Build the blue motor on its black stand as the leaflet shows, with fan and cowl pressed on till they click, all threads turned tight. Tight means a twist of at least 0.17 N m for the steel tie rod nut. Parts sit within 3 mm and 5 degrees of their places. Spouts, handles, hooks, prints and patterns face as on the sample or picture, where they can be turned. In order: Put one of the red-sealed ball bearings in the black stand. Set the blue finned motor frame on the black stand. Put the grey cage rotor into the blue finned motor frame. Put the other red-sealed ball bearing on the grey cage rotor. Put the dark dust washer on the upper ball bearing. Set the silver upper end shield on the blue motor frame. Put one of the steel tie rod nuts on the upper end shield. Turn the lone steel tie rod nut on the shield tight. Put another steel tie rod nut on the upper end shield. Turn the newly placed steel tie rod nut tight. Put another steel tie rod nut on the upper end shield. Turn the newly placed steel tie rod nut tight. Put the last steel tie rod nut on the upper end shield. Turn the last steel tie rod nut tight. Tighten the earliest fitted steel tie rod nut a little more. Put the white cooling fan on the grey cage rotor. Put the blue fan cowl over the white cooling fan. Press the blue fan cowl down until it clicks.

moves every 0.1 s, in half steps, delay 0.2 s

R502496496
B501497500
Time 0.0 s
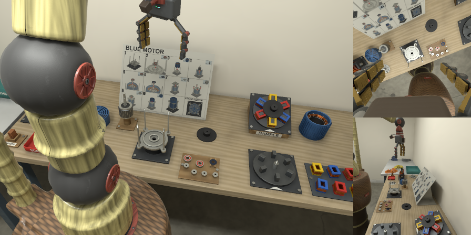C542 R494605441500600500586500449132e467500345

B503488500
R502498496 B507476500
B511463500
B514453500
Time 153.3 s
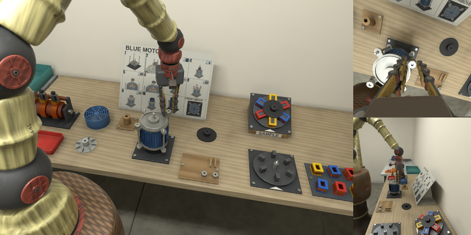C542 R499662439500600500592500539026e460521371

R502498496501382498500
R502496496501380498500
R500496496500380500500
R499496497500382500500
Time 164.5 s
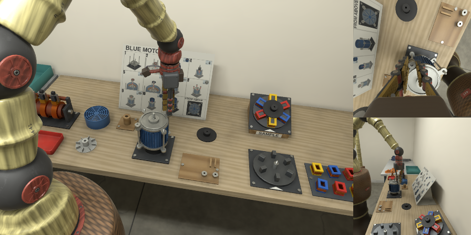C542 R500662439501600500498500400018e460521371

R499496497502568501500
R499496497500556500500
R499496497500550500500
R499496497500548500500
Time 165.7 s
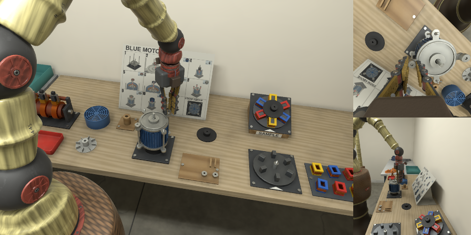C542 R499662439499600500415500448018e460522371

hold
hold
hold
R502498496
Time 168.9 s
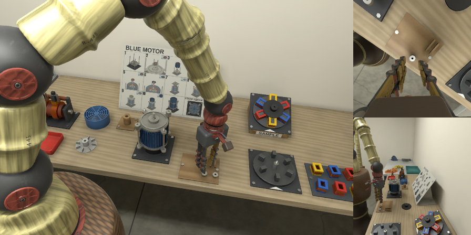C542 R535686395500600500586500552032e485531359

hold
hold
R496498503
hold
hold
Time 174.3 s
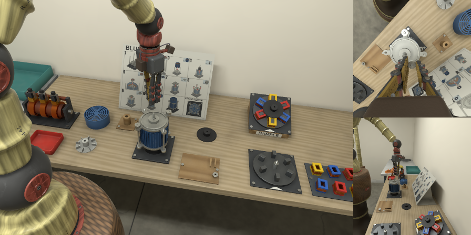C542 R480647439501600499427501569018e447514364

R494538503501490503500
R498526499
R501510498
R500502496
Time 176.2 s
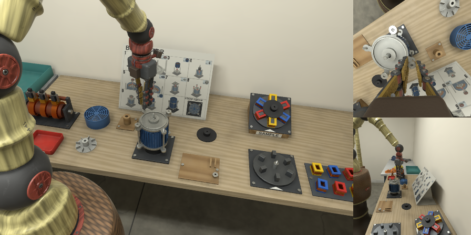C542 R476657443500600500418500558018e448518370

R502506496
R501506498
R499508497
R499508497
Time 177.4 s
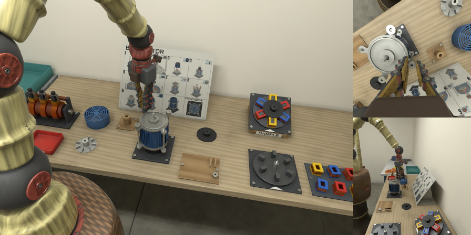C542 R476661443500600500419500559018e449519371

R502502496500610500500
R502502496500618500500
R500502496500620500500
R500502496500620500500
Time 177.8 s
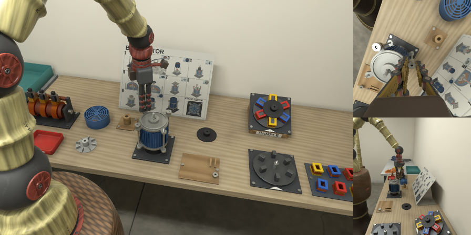C542 R476661443500600500483500598018e449519371

R500502496500620500500
R500502496500620500500
R500502496500620500500
R500502496502620501500
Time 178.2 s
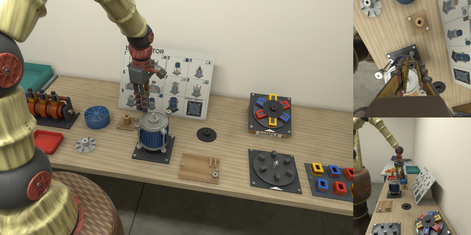C542 R476661443500600500561500579018e449519371

R500502496502620501500
R500502496501620503500
R499502497499620502500
R499502497499620502500
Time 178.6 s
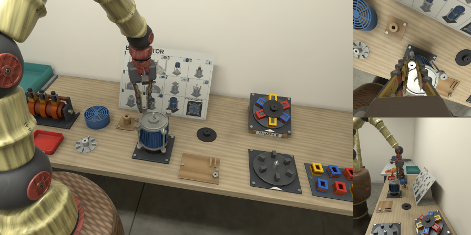C542 R476661443500600500600500508018e449519371

R497502496502620501500
R499502497502620501500
R499502497502620501500
R499502497501620503500
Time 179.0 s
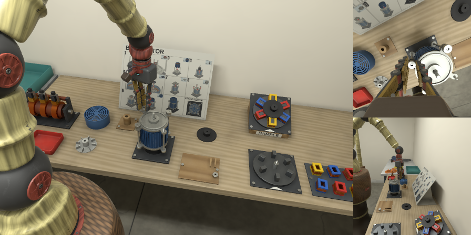C542 R476661443501600500573500431018e449519371

R498502499502620501500
R498502499502620501500
R498502499502618501500
R498502499502606501500
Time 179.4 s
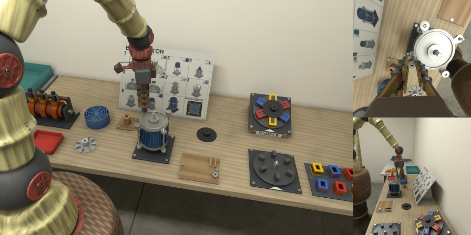C542 R476661443501600500498500400018e449519372

R500502500502586501510
R500502500502552501507
hold
hold
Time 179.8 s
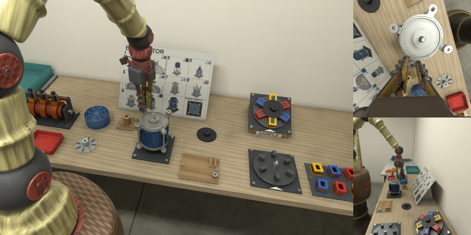C542 R476661443500600500443500418018e449519372

hold
hold
R500496496500496500500
R499494493500470500500
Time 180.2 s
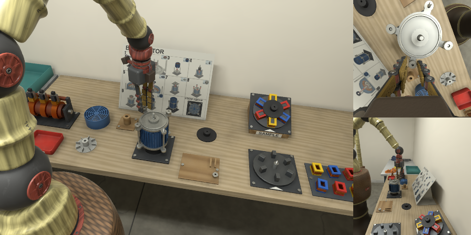C542 R476662443500600500441500419026e449519372

R500494496500438500500
R502496496500408500500
R501496498500392500500
R501498498500384500500
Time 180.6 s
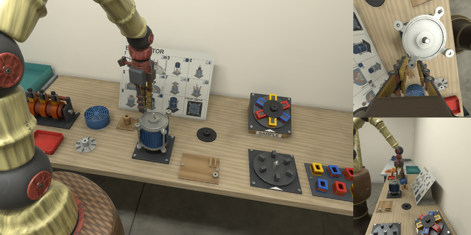C542 R476662443500600500476500403025e449519372

R501496498500382500500
R502496496500380500500
R500496496500380500500
R500496496500382500500
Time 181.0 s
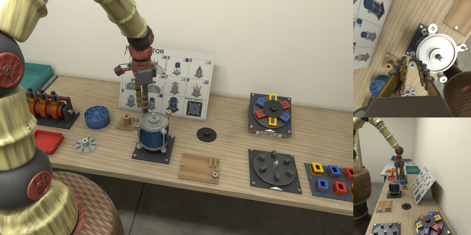C542 R476662443500600500555500416025e449519372

R499496497500382500500
R501496498500382500500
R501496498501380498500
R501496498501382498500
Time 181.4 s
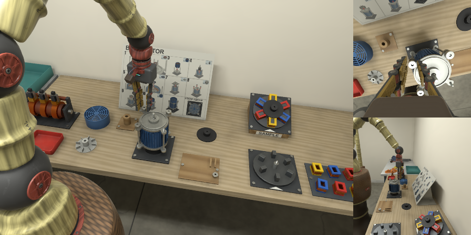C542 R476662443500600500599500484025e449519372

R500496496500382500500
R500496496500382500500
R501498498500380500500
R501498498500380500500
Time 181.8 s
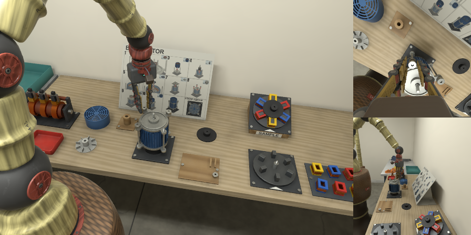C542 R476662443500600500578500562025e449519371

R501496498500382500500
R502496496500382500500
R500496496501382498500
R500496496501382498500
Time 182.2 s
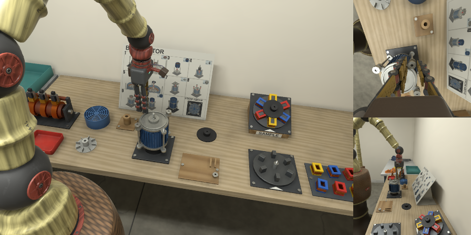C542 R476662443500600500506500600025e449519372

R499496497500384500500
R501496498500396500500
R501496498500416500500
R502496496500450500500
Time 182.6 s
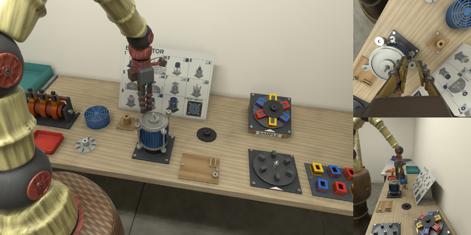C542 R476661443500600500433500574025e449519371

R500496496500480500500
hold
R501498498502500501490
hold
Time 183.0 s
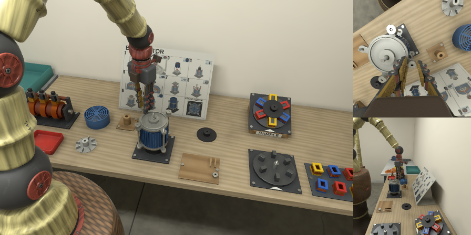C542 R476661443500600500418500557026e449519371

hold
hold
hold
hold
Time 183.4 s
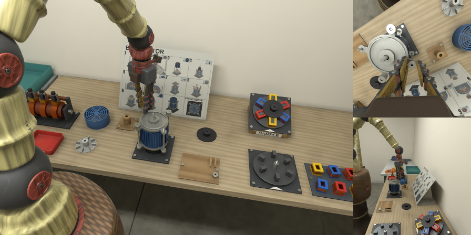C542 R476662443500600500418500557021e449519371

hold
R500496496500500500495
R500496496500506500500
R500496496500532500500
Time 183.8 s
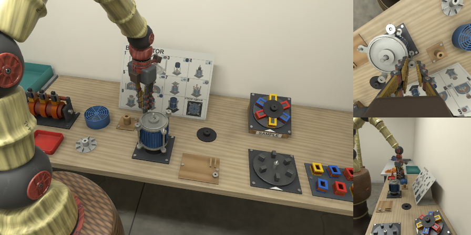C542 R476662443500600501418500557019e449519371

R500496496500562500500
R500496496500590500500
R500496496499608502500
R500496496499618502500
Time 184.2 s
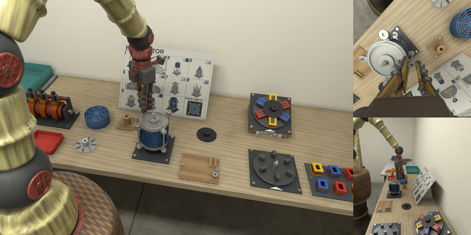C542 R476662443500600501445500584018e449519371

R500496496499620502500
R500496496500620500500
R499496497500620500500
R499496497499618502500
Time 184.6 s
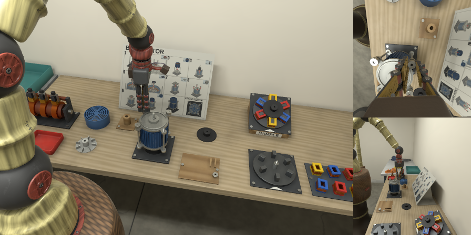C542 R476662443500600500525500597018e449519371

R499496497501618503500
R499496497502618501500
R499496497500620500500
R499496497500620500500
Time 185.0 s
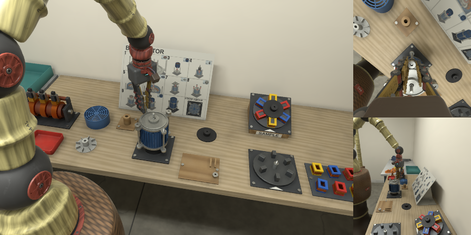C542 R476662443500600500588500547018e449519371

R499496497502618501500
R498496499502618501500
R498496499502618501500
R498496499501618503500
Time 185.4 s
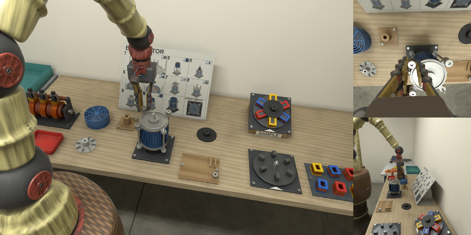C542 R476662443501600500594499466018e449519371

R498496499502618501500
R500496500502620501500
R500496500502620501500
R500496500502618501500
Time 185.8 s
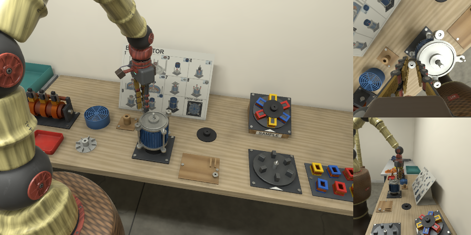C542 R476662443501600500538499408018e449519372

R501496498502616501500
R501496498502604501500
R501496498502586501510
R501496498503550499507
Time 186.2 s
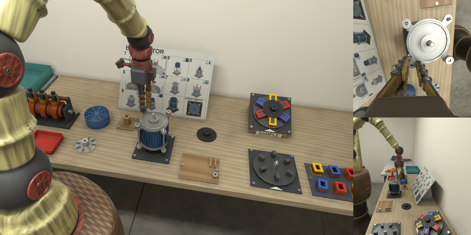C542 R476662443500600499468500405018e449519372

R501496498501520498500
hold
R501496498
hold
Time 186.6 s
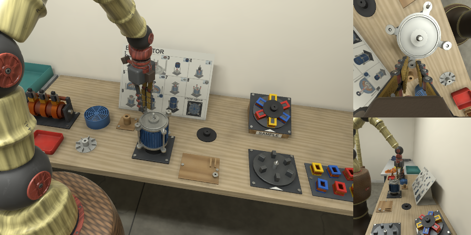C542 R476662443501600500441500419025e449519372

hold
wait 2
R501496498502468501500
R501496498502434501500
R500496496500406500500
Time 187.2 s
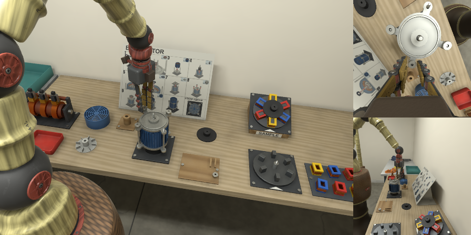C542 R476662443501600500441500419025e449519371

R500498496498392499500
R500498496500384500500
R501496498500382500500
R502496496500382500500
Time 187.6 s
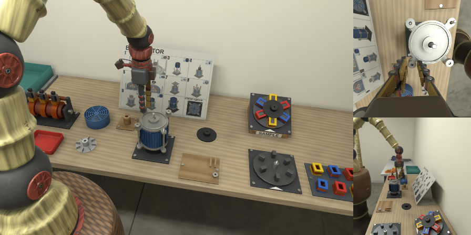C542 R476662443500600500506500400025e449519371

R501496498500380500500
R501498498500380500500
R501496498500382500500
R500496496501382498500
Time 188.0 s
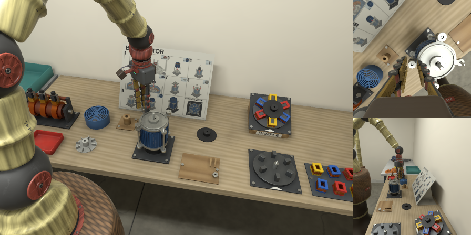C542 R476662443500600500578500438025e449519371

R500496496501382498500
R500498496500382500500
R501498498500382500500
R501498498500382500500
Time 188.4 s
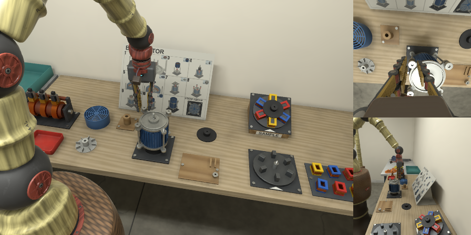C542 R476662443500600500599500515025e449519371

R501496498500380500500
R500496496500380500500
R502496496501382498500
R500496496501382498500
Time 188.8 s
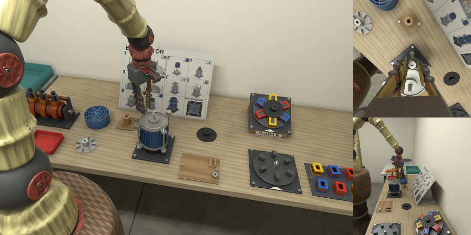C542 R476662443500600500555500584025e449519371

R499496497500382500500
R499498497500382500500
R501498498500384500500
R502496496500396500500
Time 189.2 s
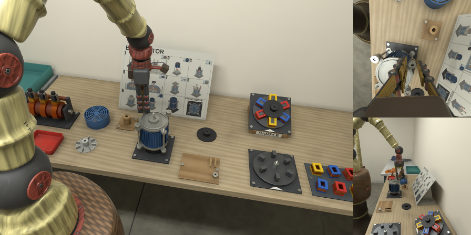C542 R476662443500600500475500597025e449519371

R502496496500416500500
R501496498500450500500
R499498497500480500500
hold
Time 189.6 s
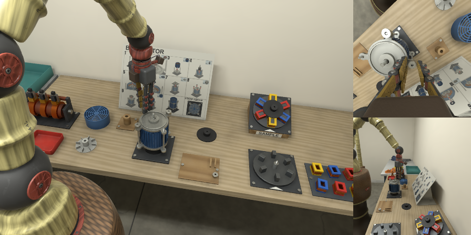C542 R476662443500600500420500560025e449519371

R500496496502500501490
R502496496
hold
hold
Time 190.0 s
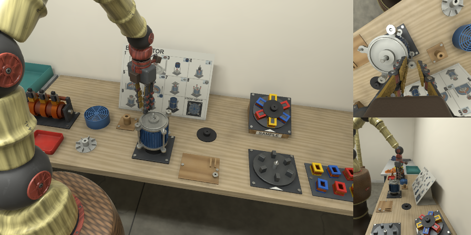C542 R476662443500600500418500557025e449519371

hold
hold
hold
R502496496500500500495
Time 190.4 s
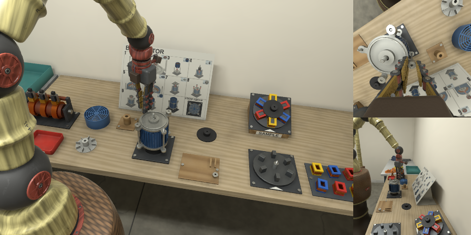C542 R476662443500600500418499557019e449519371

R502496496500506500500
R502496496500532500500
R502496496500562500500
R502496496500592500500
R502496496500610500500
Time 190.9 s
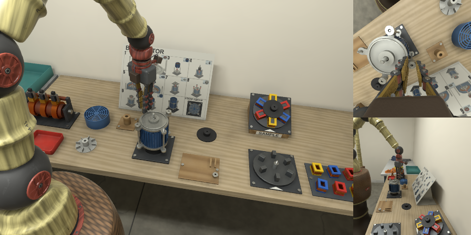C542 R476662443499600500427499568019e449519371

R502496496500618500500
R502496496500620500500
R502496496500620500500
R502496496500620500500
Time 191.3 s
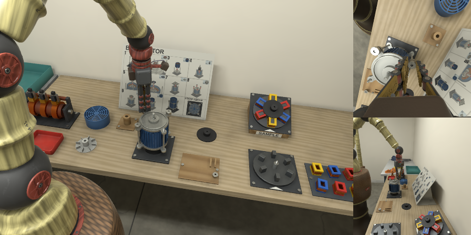C542 R476662443500600501483499599019e449519371

R500496496499620502500
R500496496499620502500
R500496496499620502500
R500496496500618500500
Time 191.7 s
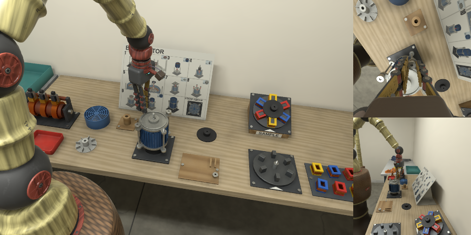C542 R476662443500600501569500572018e449519371

R500496496500618500500
R500496496499618502500
R498496495499620502500
R498496495502620501500
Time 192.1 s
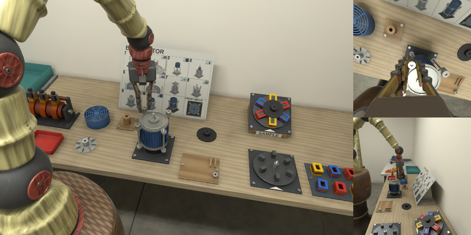C542 R476662443500600500600500497018e449519371

R498496495502618501500
R497496496501618503500
R499496497499618502500
R499496497499620502500
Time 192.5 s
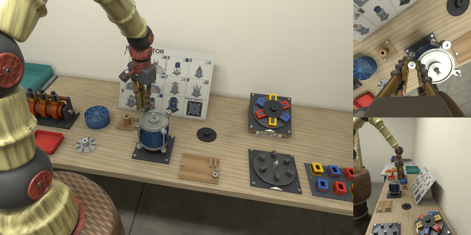C542 R476662443501600501565500424018e449519371

R499496497500620500500
R499496497502616501500
R499496497502604501500
R499496497502584501510
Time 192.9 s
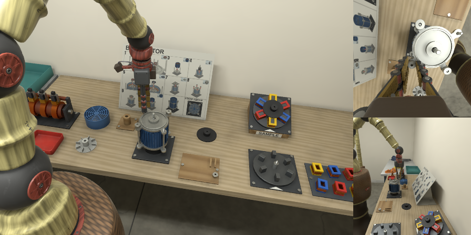C542 R476662443500600500497500400018e449519371

R501496498500550500507
R501496498500520500500
hold
hold
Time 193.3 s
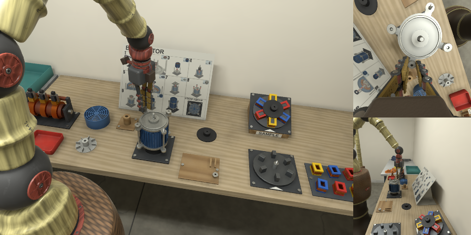C542 R476662443500600500442500419021e449519372

hold
R499496497502494501500
R499496497502468501500
R500498496500438500500
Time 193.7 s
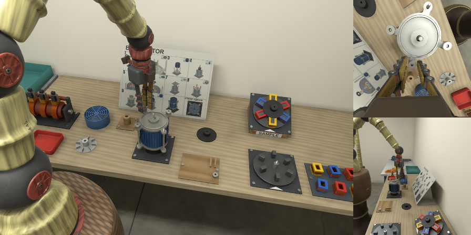C542 R476662443500600500441500419026e449519371

R502498496500408500500
R501496498500392500500
R501496498500384500500
R499496497501382498500
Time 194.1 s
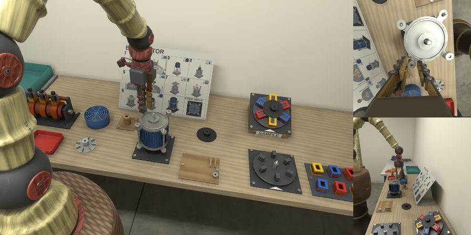C542 R476662443500600500486500401026e449519371

R500498496501380498500
R502496496500380500500
R502496496500382500500
R501496498500382500500
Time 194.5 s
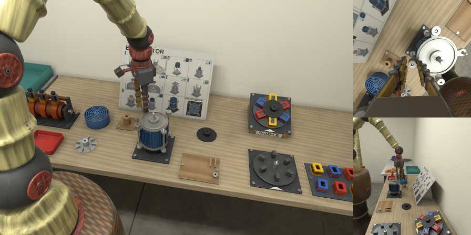C542 R476662443500600501555500416026e449519371

R499498497500382500500
R501498498501382498500
R501496498501382498500
R500496496500380500500
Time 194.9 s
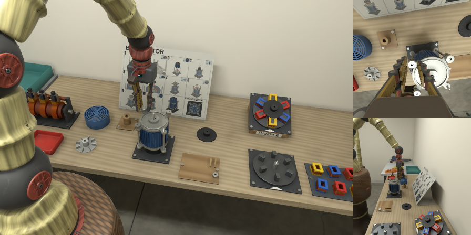C542 R476662443500600500600500495025e449519371

R500496496500380500500
R502498496500382500500
R501498498501382498500
R501496498501382498500
